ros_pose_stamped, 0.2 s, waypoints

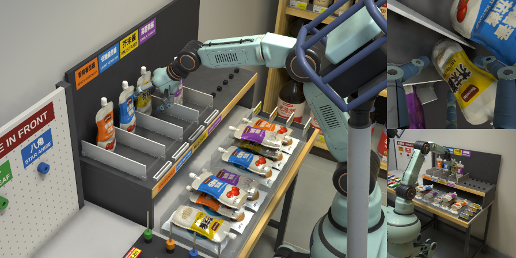R 661 15 259, 62 -2 -79, 79 -1 62, 87, tips 0 -52 147, 44 26 147, -44 26 147. Base. Camera -100 1261 1214, 34 -72 -60, -89 -46 4
pose: {position: {x: 0.6607, y: 0.0154, z: 0.2591}, orientation: {x: 0.672, y: 0.665, z: 0.226, w: 0.235}}
gripper: {position: 0.0867}
thumb: {thumb_x: 0.0000, thumb_y: -0.0517, thumb_z: 0.1468}
index: {index_x: 0.0442, index_y: 0.0257, index_z: 0.1466}
middle: {middle_x: -0.0445, middle_y: 0.0256, middle_z: 0.1467}
base: {forward: 0.0000, left: 0.0000, turn_left: 0.000}

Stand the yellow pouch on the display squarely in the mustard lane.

pose: {position: {x: 0.6616, y: 0.0150, z: 0.2600}, orientation: {x: 0.672, y: 0.665, z: 0.226, w: 0.233}}
gripper: {position: 0.0816}
thumb: {thumb_x: 0.0000, thumb_y: -0.0497, thumb_z: 0.1467}
index: {index_x: 0.0412, index_y: 0.0237, index_z: 0.1466}
middle: {middle_x: -0.0415, middle_y: 0.0246, middle_z: 0.1467}
base: {forward: -0.0001, left: -0.0001, turn_left: 0.000}
